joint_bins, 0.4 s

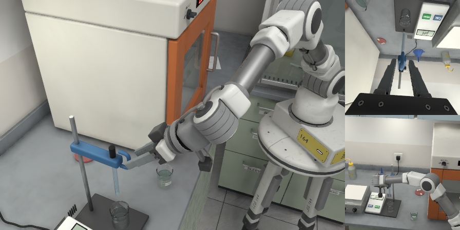R joints -10 42 17 71 -61 66 97, 685 75 1217, 46 -54 -71, 76 65 0, 32. Torso joints 424. Camera 833 551 1734, -35 -70 -62, -91 42 3

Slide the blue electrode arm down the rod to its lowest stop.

131 135 125 126 126 121 128 102 128
